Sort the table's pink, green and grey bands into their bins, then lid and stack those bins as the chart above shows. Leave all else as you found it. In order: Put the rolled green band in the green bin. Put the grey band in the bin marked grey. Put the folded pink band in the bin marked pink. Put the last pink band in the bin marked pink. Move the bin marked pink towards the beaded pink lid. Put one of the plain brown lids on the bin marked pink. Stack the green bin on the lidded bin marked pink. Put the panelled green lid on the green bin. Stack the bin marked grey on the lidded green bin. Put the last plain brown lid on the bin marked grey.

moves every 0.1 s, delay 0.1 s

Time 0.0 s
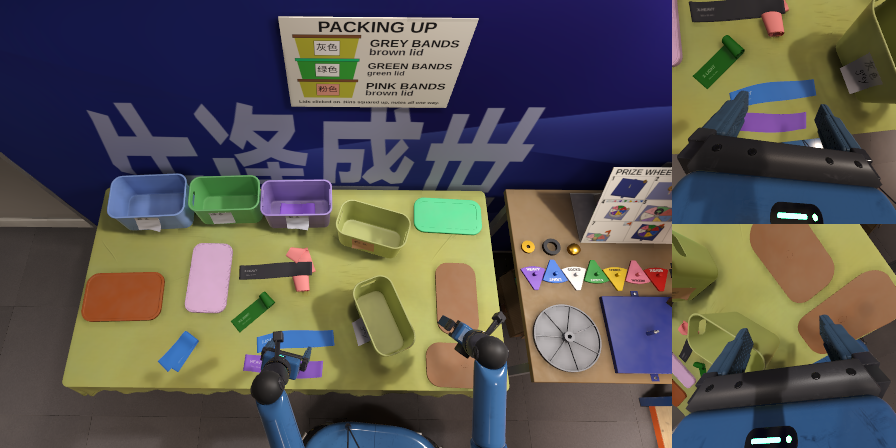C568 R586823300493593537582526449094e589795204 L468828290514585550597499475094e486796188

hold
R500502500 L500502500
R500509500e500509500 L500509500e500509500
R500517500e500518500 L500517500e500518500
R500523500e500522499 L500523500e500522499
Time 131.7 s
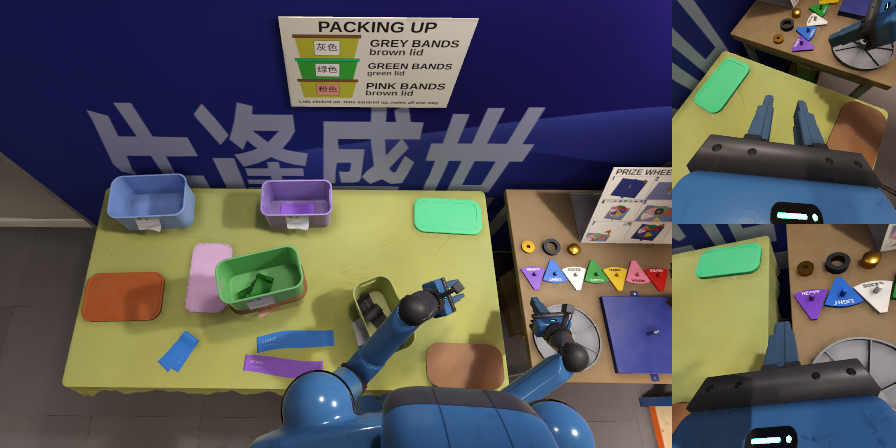C568 R652842328494562578600501507000e599840236 L586815331567564539532522408024e510836268

R492511552500498500500 L477515544498496500500
R492511552499498500500 L477515543499496500500
R492511551 L477515543499496500500
R492511551500499499500 L478514544499496499500
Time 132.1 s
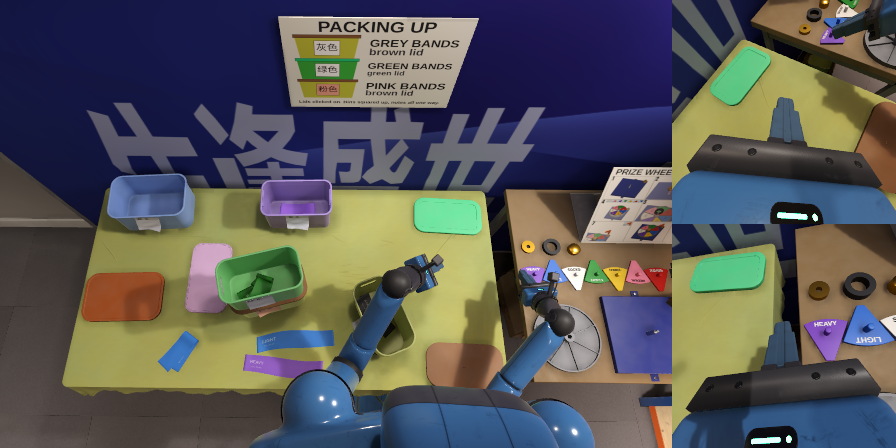C568 R648847351492563577599501510000e607839246 L576822350564565541537520409000e507836273

R492511551500498499500 L478515544499496499500
R492511551500498500500 L478515543499496500500
R492511551500498500500 L479516543498496500500
R493511551499498500500 L482518544498494499500
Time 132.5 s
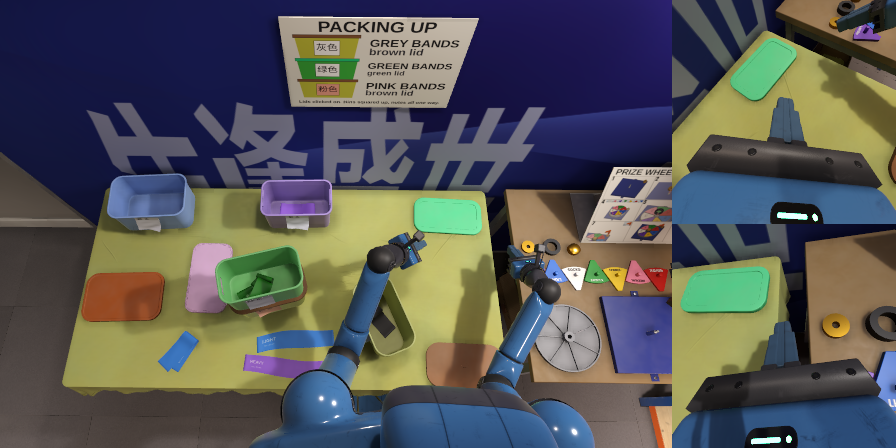C568 R645852374490564576599500513000e612836260 L567829370563565543542517411000e505834281

R493511551 L485521545498493499500
R492511551500499500500 L490524544497491499500
R493511550500498500500 L494526543496490499500
R494509543 L499528542495488499500
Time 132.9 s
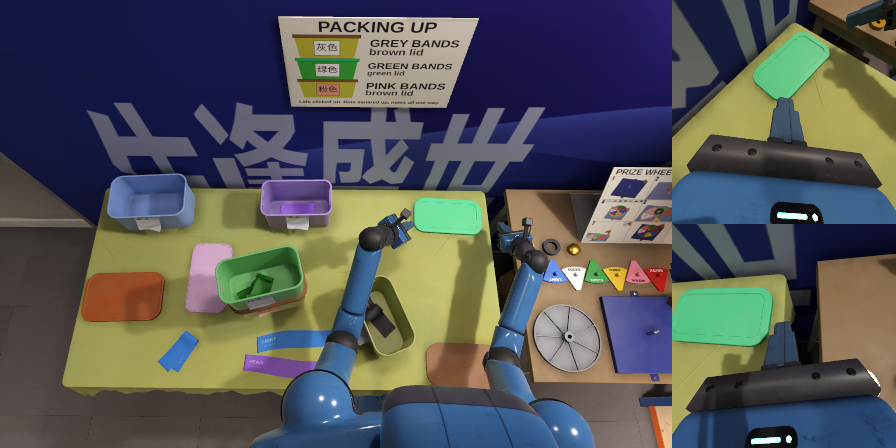C568 R641858397488564576599501516000e616829277 L561839389559566546552512416000e504830290

R496506533499499499500 L504530541495486499500
R498504519 L509532538495486499500
R500500506500500500500 L513532535494485499500
L513528528495487499500
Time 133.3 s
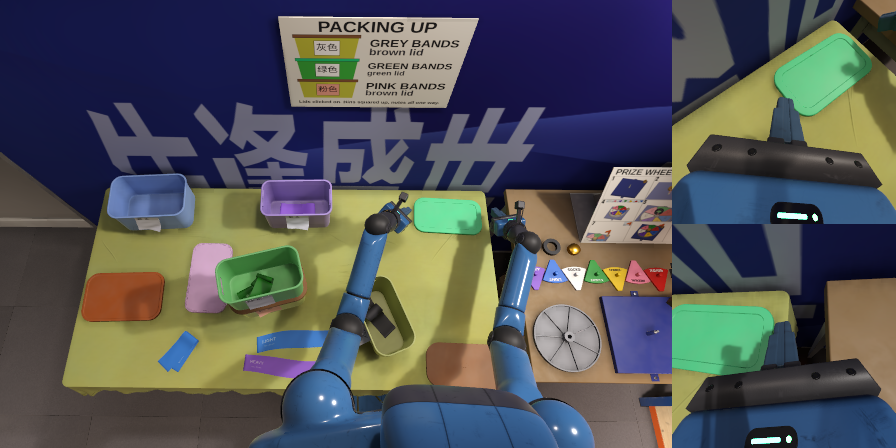C568 R639860409487565575599500517000e619820290 L562851405552569551566505425000e508823300

R501499499 L511521521496490499500
L507512511498494499500
hold
L501500499500499500500
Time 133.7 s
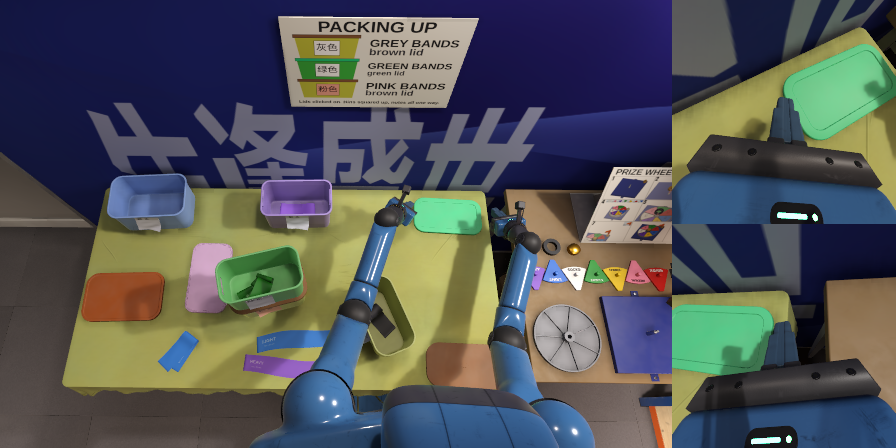C568 R639860409487565575599500517000e619820290 L567860415545571554577500436000e513815308

hold
hold
L500500500
hold
hold
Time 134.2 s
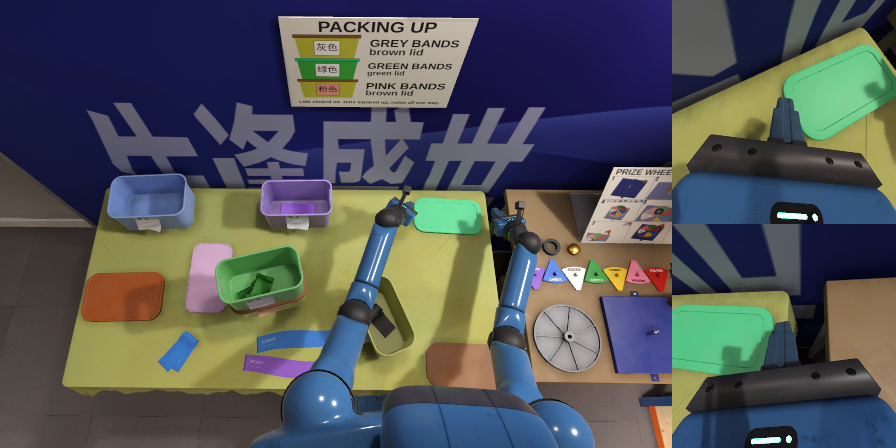C568 R639860409487565575599500517000e619820290 L567860415545571554577500436000e513815308

hold
hold
R496512499 L501512497
R492523499 L501524495500499500500
R490525499500499500500 L503525495
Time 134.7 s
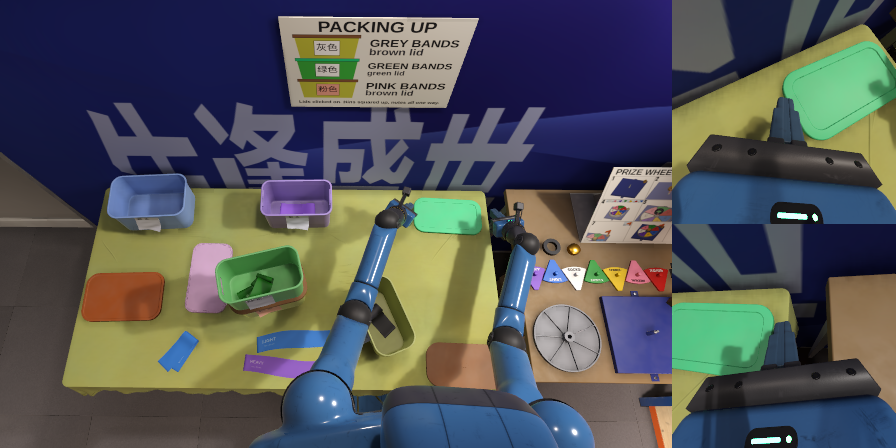C568 R638864408487565575599500517000e619820290 L567864414545571554577500437000e513815308

R490518500 L506517497
R490510500 L509509498
R490503500 L510503499
R494500499 L506500499
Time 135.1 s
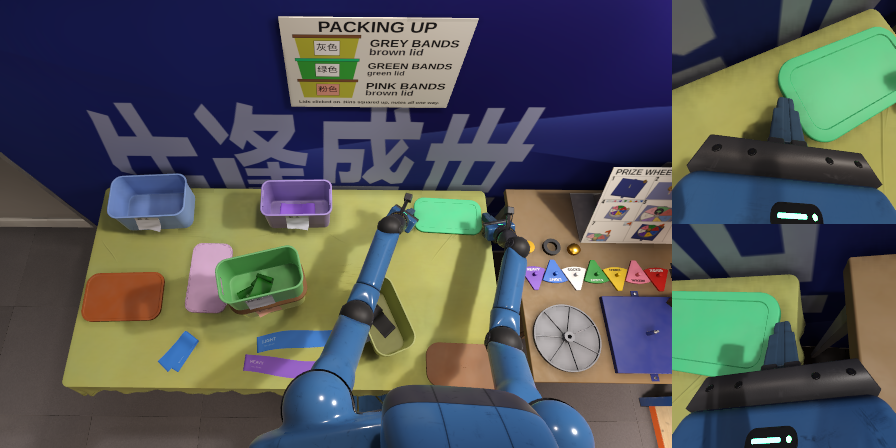C568 R634870409486565575598500518000e617820290 L570871413544571554578500437000e514815308

hold
hold
hold
R496491500 L504490499
R496480500 L504480499
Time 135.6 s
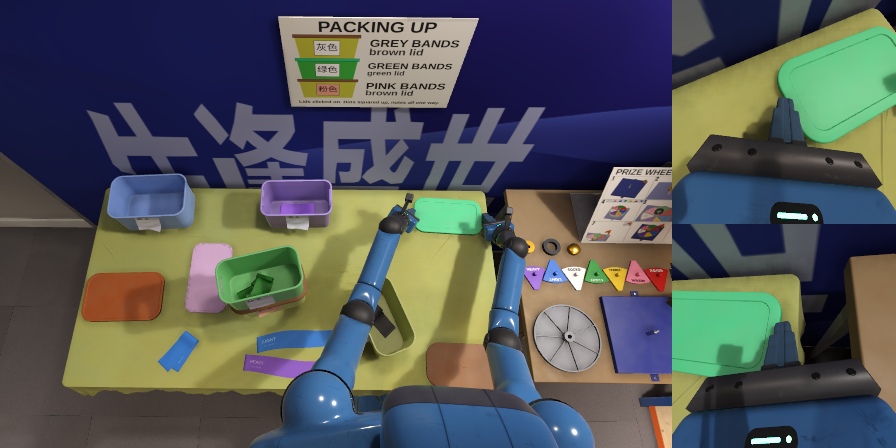C568 R634870408487565575599500517000e616821289 L570871413543572555578500438000e515815308

R496472500 L504471499
R495468500 L504467499
R495469500 L504468499
R496476500 L504475499
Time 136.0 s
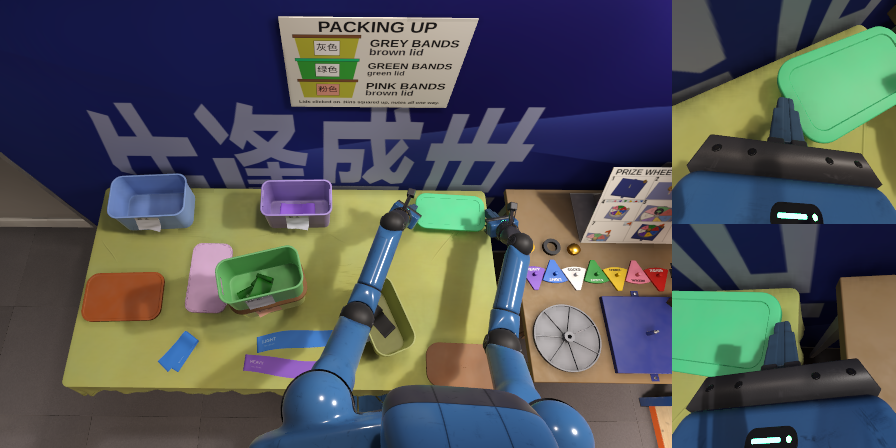C568 R634860408488565575599499517000e616821289 L570860413543572555578500438000e515816307

R496486500 L504485500
hold
hold
hold
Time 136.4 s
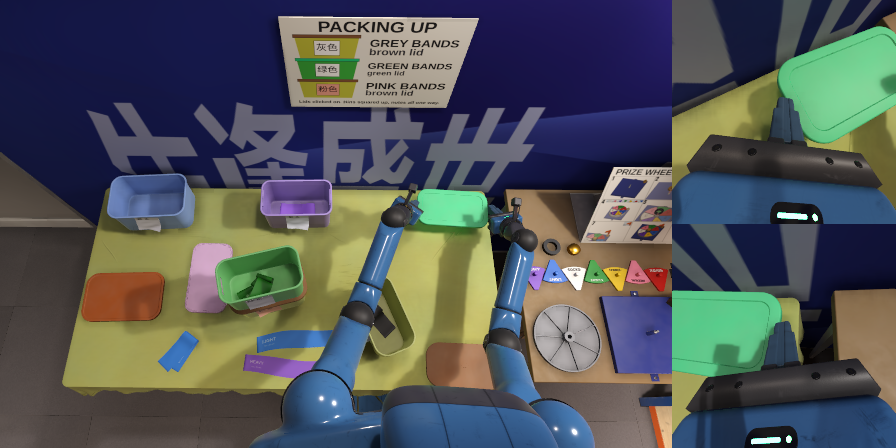C568 R634853408488565575599499517000e616821289 L570853413543572555578500438000e515816307

R495498500 L503497499
R495495500e499496500 L503494499e501496500
R496491500e499491500 L504490499e501491500
R496486500e499486500 L504485499e501486500
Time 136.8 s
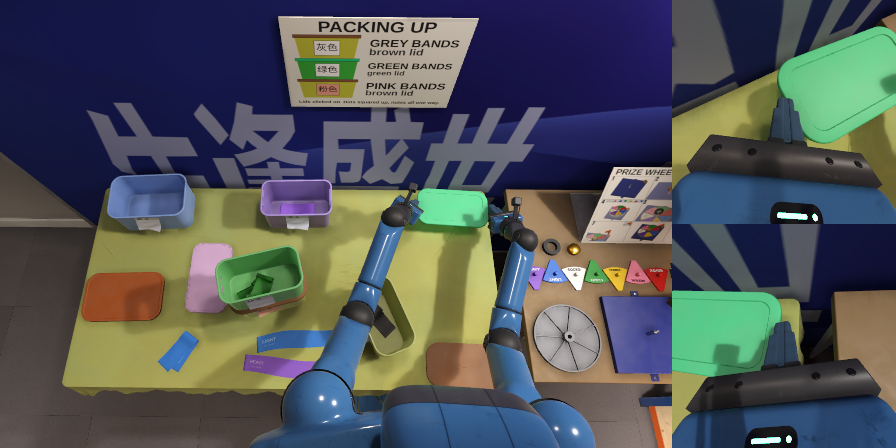C568 R634852408488565575599499517000e616821289 L570853413543572555578500438000e515815307

R496482500e499482500 L504481499e501482500
R496478500e499480500 L503477499e501480500
R495474500e499480501 L503473499e501480500
R495477500e499480500 L503476499e501480500
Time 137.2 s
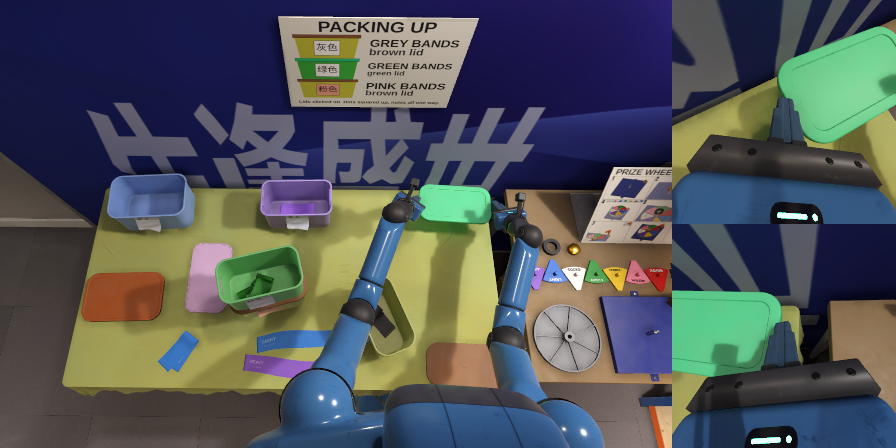C568 R634843408487565575599499517000e616814289 L570843413543572555578500438000e515808307

R496479500e499480500 L504478499e501480500
R496481500e499480500 L504480499e501480500
R496480500e499480500 L504480499e501480500
R496480500e499480500 L504479499e501480500
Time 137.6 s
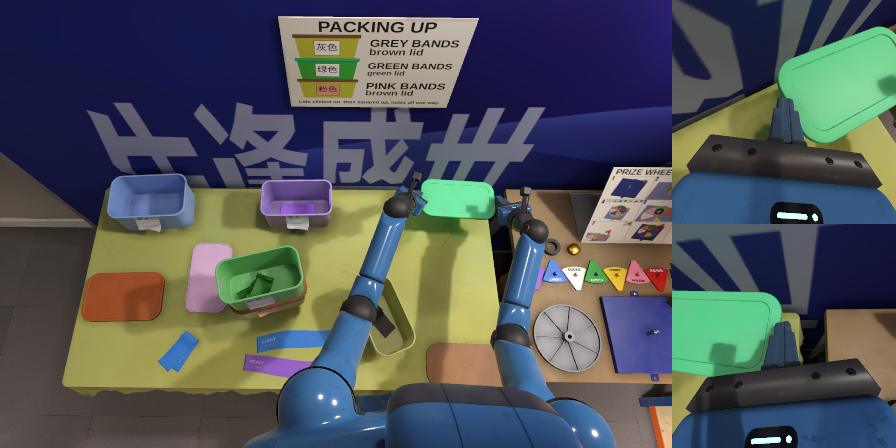C568 R634834408488565575599500517000e616805289 L570834413543572555578500438000e515799307

R496480500e499480500 L504479499e501480500
R496481500e499480500 L504480499e501480500
R496480500e499480500 L503479499e501480500
R495480500e499480500 L503479499e501480500
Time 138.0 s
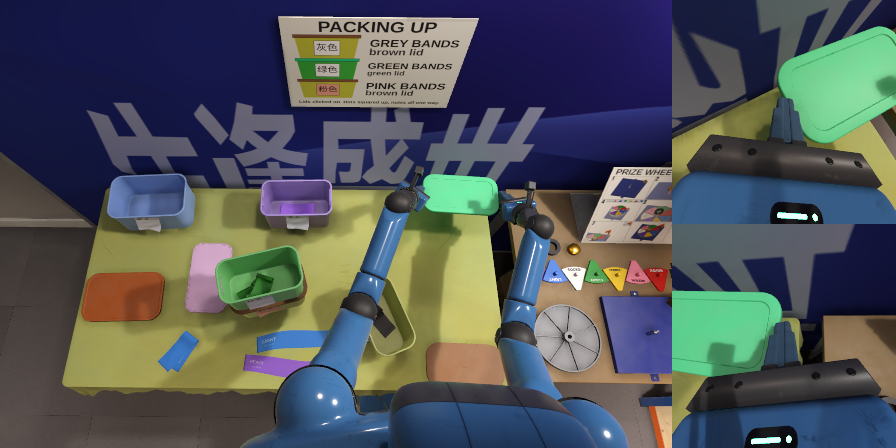C568 R634825408488565575599499517000e616796289 L570826413543572555578500438000e515790307

R496480500e499480500 L503479499e501480500
R496480500e499480500 L504479499e501480500
R496480500e499480500 L504479499e501480500
R496479500e499480500 L504478499e501480500
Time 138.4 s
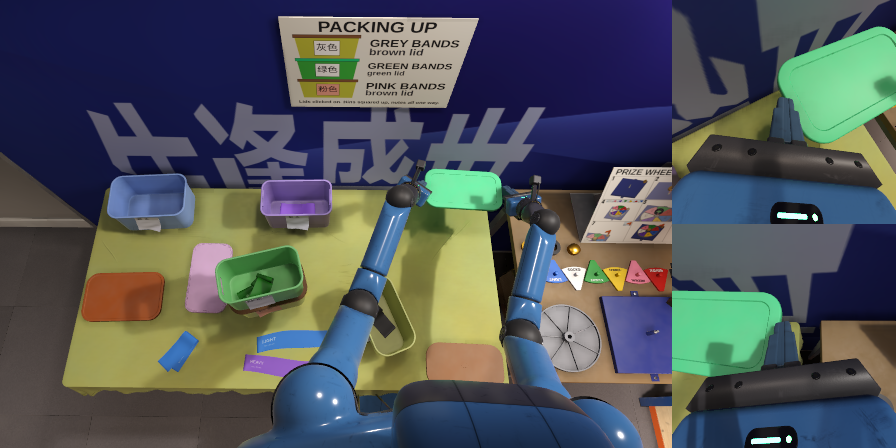C568 R634817408487565575599500517000e616787289 L570818413543572555578500438000e515782307

R496480500e499480500 L504479499e501480500
R496480500e499480500 L503479499e501480500
R495480500e499480500 L503479499e501480499
R495480500e499480500 L503479499e501480499
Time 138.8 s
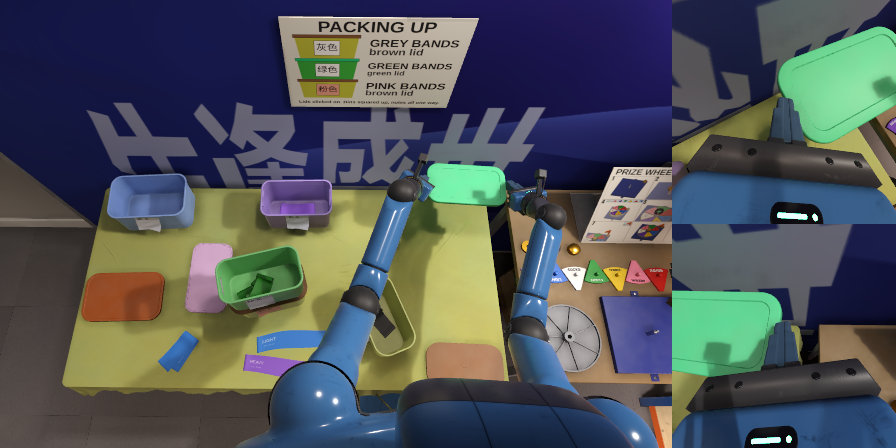C568 R634808408487565575599500517000e616779289 L570809414543572555578500438000e515773307

R496481500e499480500 L504480498e501480499
R496480500e499480500 L504479499e501480500
R496480500e499480500 L504479499e501480500
R496480500e499480500 L504479499e501480500
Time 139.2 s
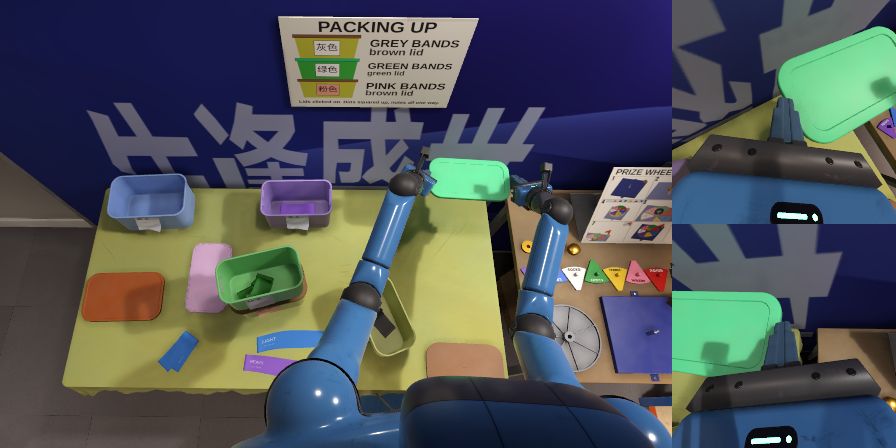C568 R634800408488565575599499517000e616770289 L570800413543572555578500438000e515764307

R496480500e499480500 L504479499e501480500
R496482500e499481500 L503481499e501480500
R495487500e499481499 L503486499e501481499
R495492500e499487499 L503491499e501487499
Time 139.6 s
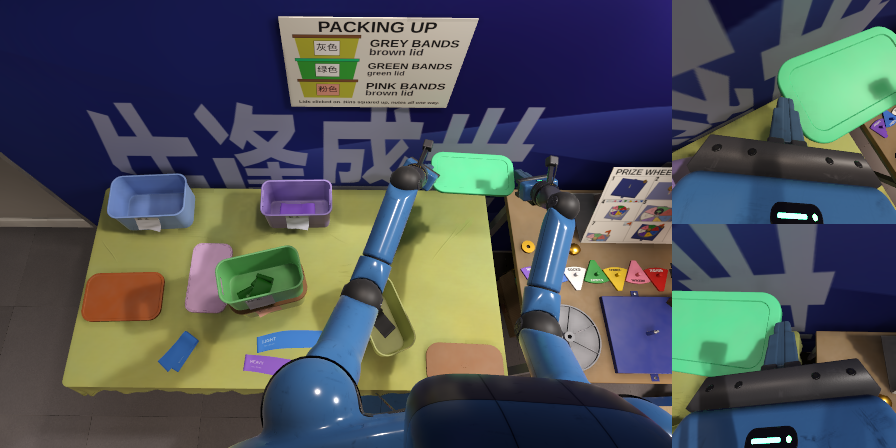C568 R634791409488565575599499517000e616761289 L570792413543572555578500438000e515756307

Re499495500 Le501495500
R496499500
hold
L504498499
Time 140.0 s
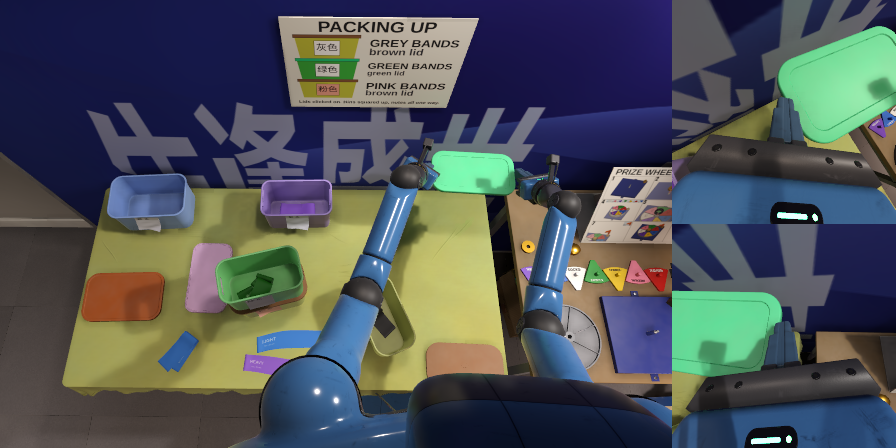C568 R634789408487565575599499517000e616758289 L570790413543572555578500438000e515752307

hold
hold
hold
B499502500
B497503501
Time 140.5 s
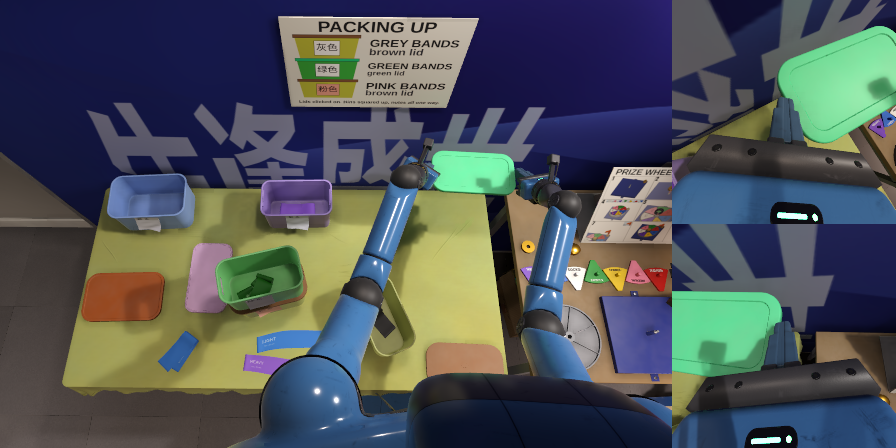C568 R634789408487565575599499517000e616758289 L570790413543572555578500438000e515752307

B496504501
B496505501
B495506501
B494507501
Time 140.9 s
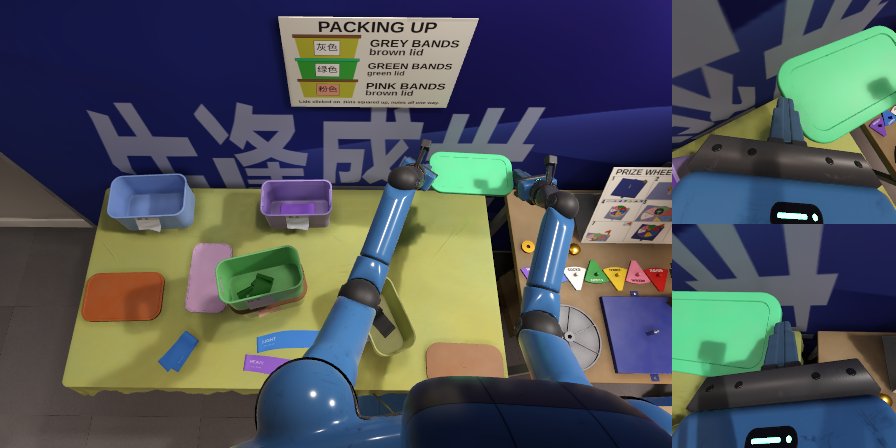C568 R632789408487565575599499517000e614758288 L568790412543572555578500438000e513752306

B494508501
B494508502
B493507502
B493507502
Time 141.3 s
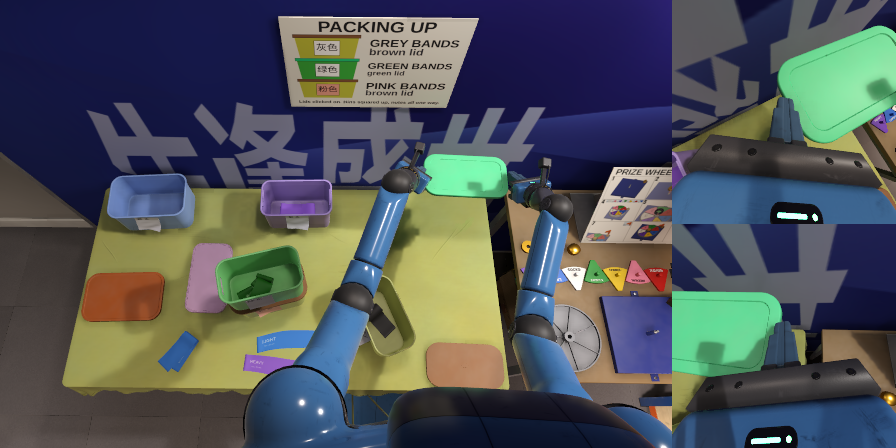C568 R628789406487565575598499518000e610758286 L564790410543572555579500438000e509752303

B494507501
B495507501
B495506501
B495505501
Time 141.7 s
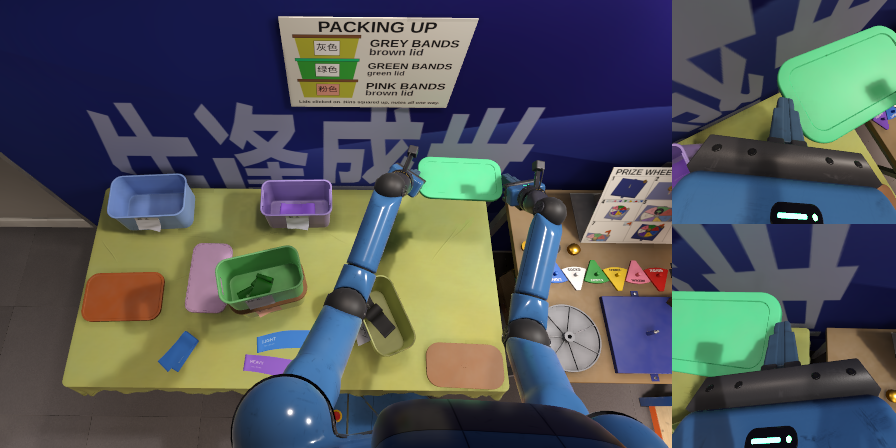C568 R623789404487565575598499518000e607758284 L559790408543572555579500438000e505752301

B496504501
B498503501
B499502500
hold
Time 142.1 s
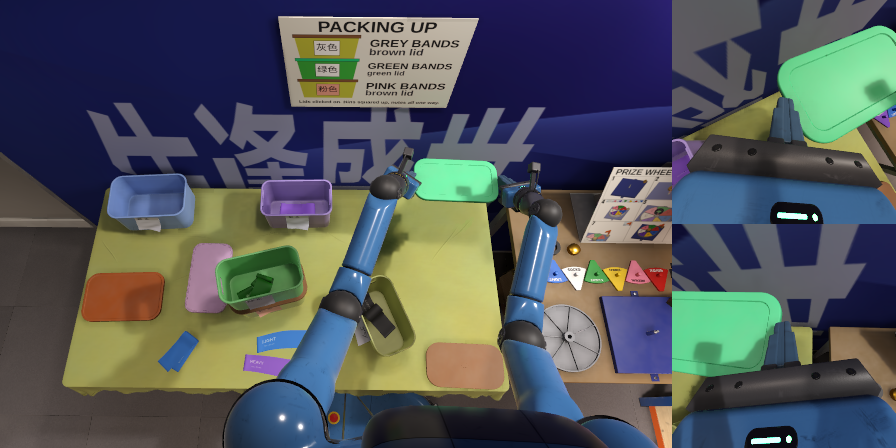C568 R620789402486565575598499518000e604758283 L556790406543572555579500439000e503752299

B499501500
B498502501
B497503501
B497504501
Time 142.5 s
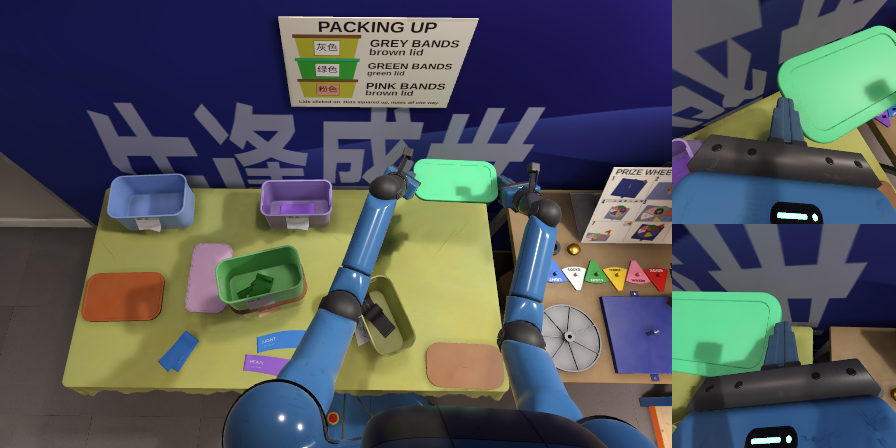C568 R620789402486565575598500518000e604758282 L556790406542572555579500439000e502752299

B496505501
B495506501
B494507501
B494507501
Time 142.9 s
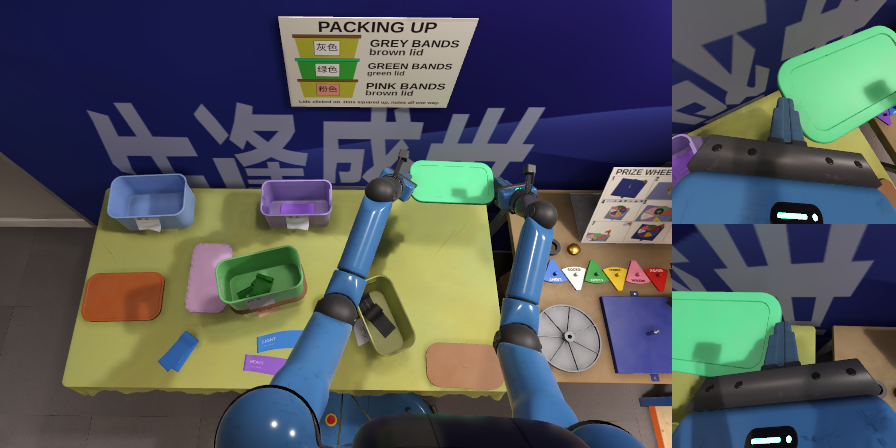C568 R617789401486565575598499519000e601758281 L553790405542572555579500439000e499752297

B494507502
B494507502
B493508502
B493508501
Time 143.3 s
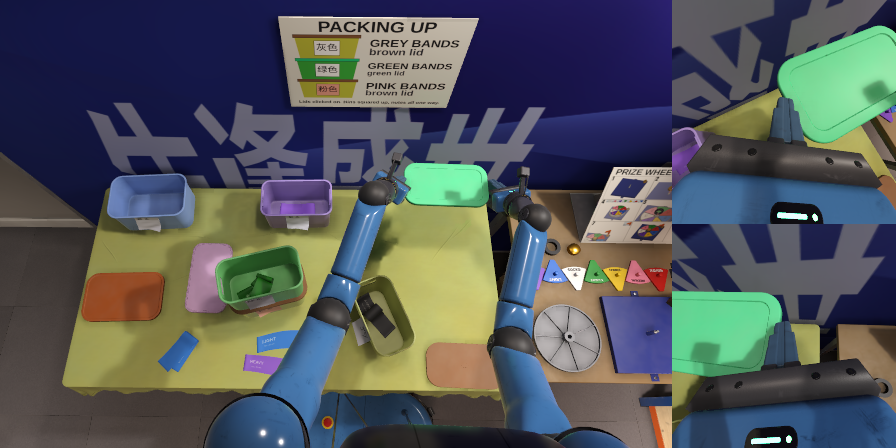C568 R613789399486565575598499519000e597758279 L549790403542572555580500439000e495752295

B494507501
B495507501
B495506502
B495505501
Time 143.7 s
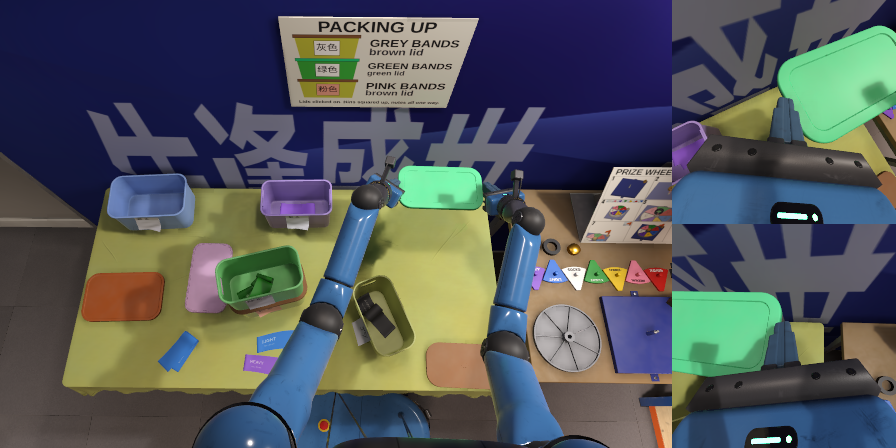C568 R609789397486565575598499520000e594758277 L544790400542572556580500440000e492752292

B496504501
B497504501
B498503501
hold
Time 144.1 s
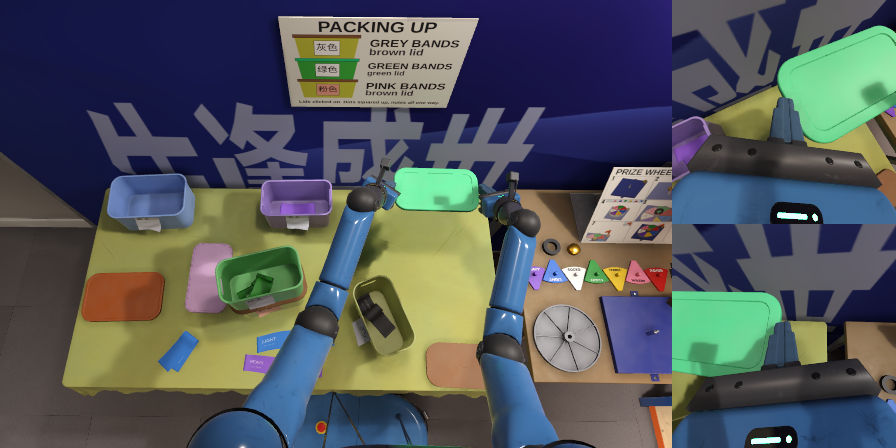C568 R606789396485565574598499520000e591758276 L541790399542572556580500440000e489752291

hold
B499501500
B498502500
B497503500
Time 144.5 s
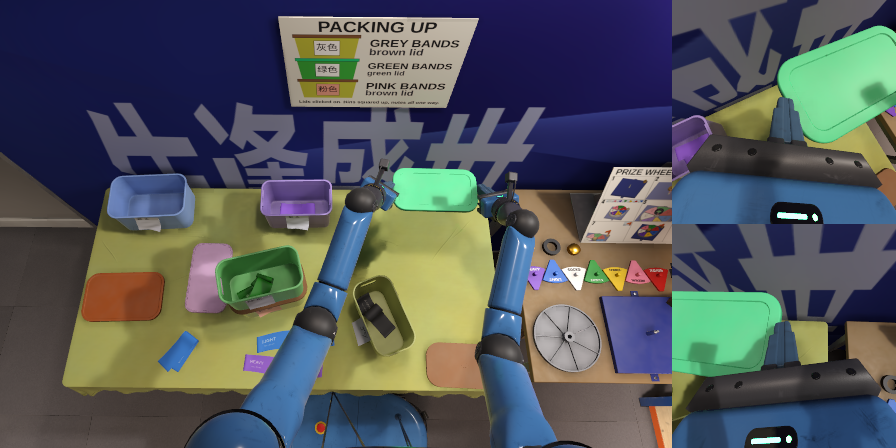C568 R605789396485565574598499520000e590758275 L540790398542572556580500440000e488752290

B496504501
B495506501
B495507501
B495507501
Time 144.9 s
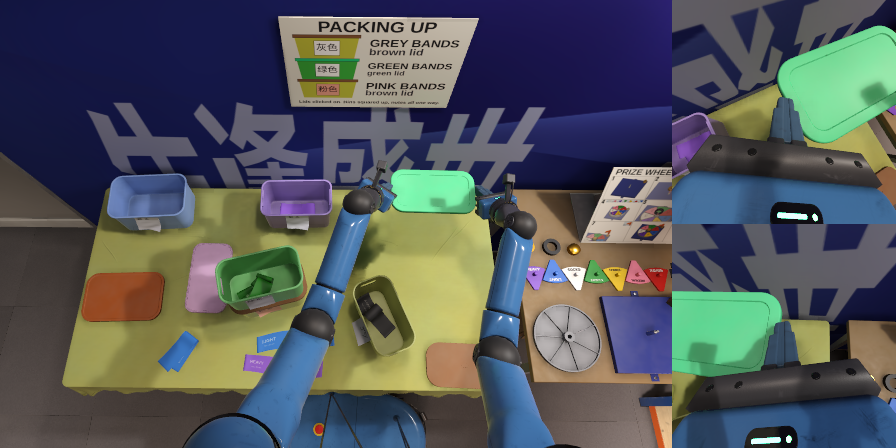C568 R603789394485565574598500520000e588758274 L539790397541572556580500440000e486752289

B494507502
B494507502
B494507502
B493507501
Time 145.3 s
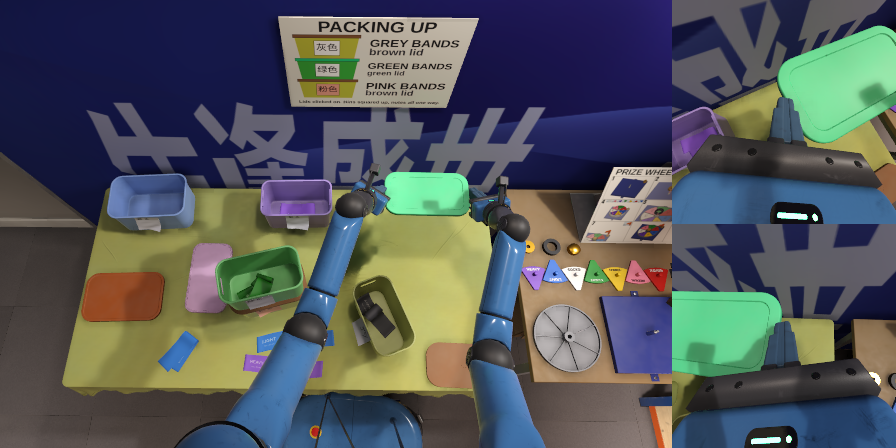C568 R598789392485565574598499521000e585758272 L534790395541572556580500441000e483752286

B493508501
B494508502
B494507502
B494506501
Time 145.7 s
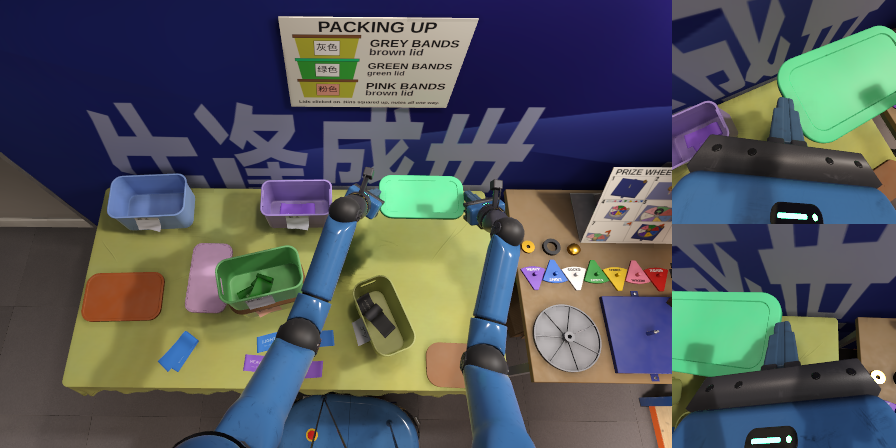C568 R594789390484565574598499521000e581758270 L529790392541572556581500441000e479752284

B495505501
B497505501
B497504501
B498503500
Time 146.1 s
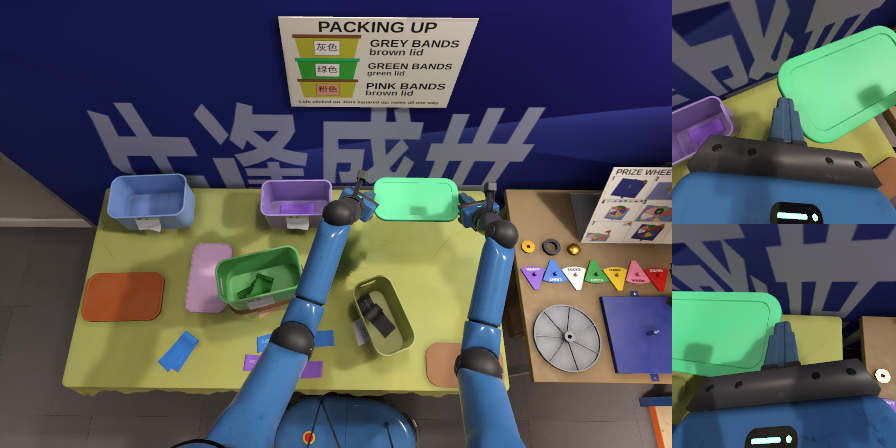C568 R590789388484565574598499522000e578758268 L526790390541572557581500441000e476752282

hold
hold
B499501501
B498502501
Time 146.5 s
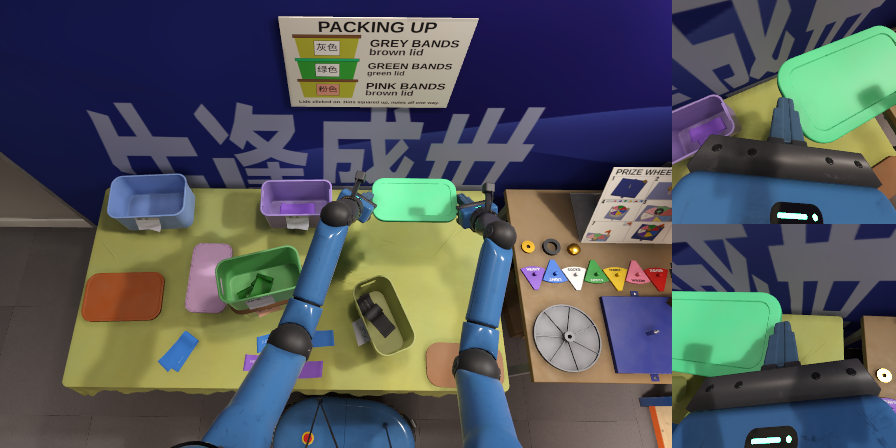C568 R589789388484565574598499522000e577758268 L525790390541572556581500441000e475752281

B497503500
B496504500
B496505501
B495506502
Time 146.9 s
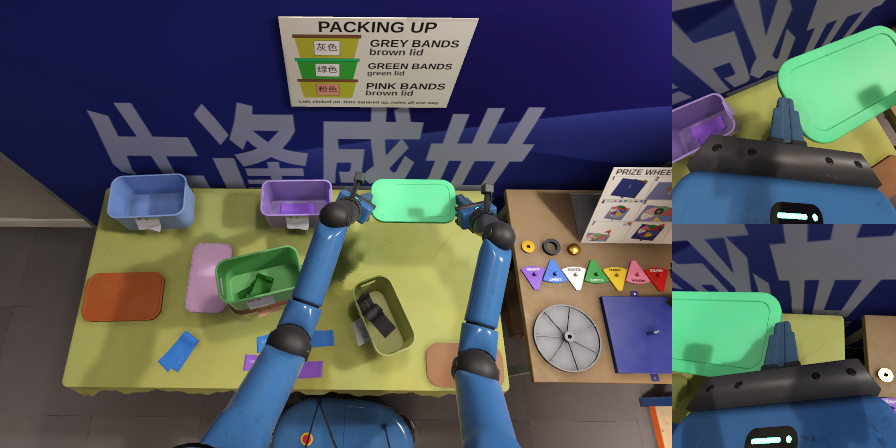C568 R588789387484565574598500522000e576758267 L524790389541572556581500441000e473752280

B494507502
B494507501
B494507501
B494507501
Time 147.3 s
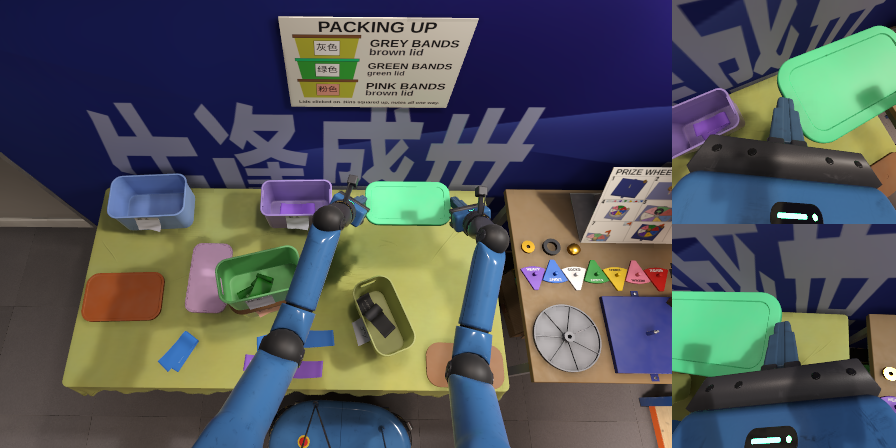C568 R584789386484565574598499522000e572758265 L520790387540572557581500442000e470752278

B493508502
B493508502
B494507502
B495507501
